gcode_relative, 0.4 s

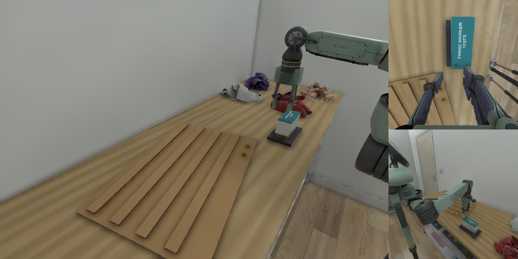R 559 -290 159, 0 0 -100, -100 -8 0, 44. Base. Camera 296 500 479, 59 -64 -49, -73 -68 0

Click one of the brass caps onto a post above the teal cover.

G91 G1 X25.5 Y73.7 Z-48.7 A0.0 B0.0 C0.0 S27.2
